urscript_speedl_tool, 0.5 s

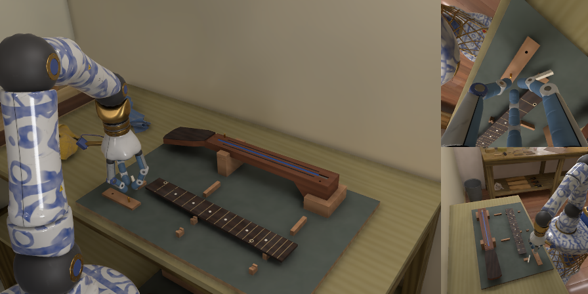R -256 708 980, 1 100 0, 56 -1 83, 13, tips 0 -15 147, 13 7 147, -13 7 146. Base. Camera 777, -2 53 85, 100 5 0

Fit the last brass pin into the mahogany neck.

speedl(in_tool([0.002, -0.008, 0.006, 0.00, 0.00, 0.00]), a=5)
rq_move(231)
set_thumb([0.000, 0.000, 0.000])
set_index([0.000, 0.000, 0.000])
set_middle([0.000, 0.000, 0.000])
set_base([0.000, 0.000, 0.000])
